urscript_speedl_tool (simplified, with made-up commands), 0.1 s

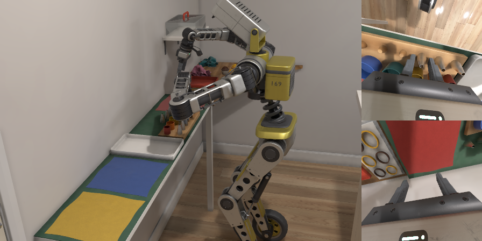R -27 674 2226, -25 96 8, -28 0 -96, 71. L -11 805 1843, 0 100 0, -29 0 -96, 33. Base. Camera 856, -2 40 92, 100 4 0

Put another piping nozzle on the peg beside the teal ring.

right: speedl(in_tool([0.000, 0.000, 0.000, 0.00, 0.00, 0.00]), a=5)
right: rq_move(89)
left: speedl(in_tool([-0.021, -0.003, -0.129, 0.00, 0.00, 0.00]), a=5)
left: rq_move(178)
set_base([0.000, 0.000, 0.00])
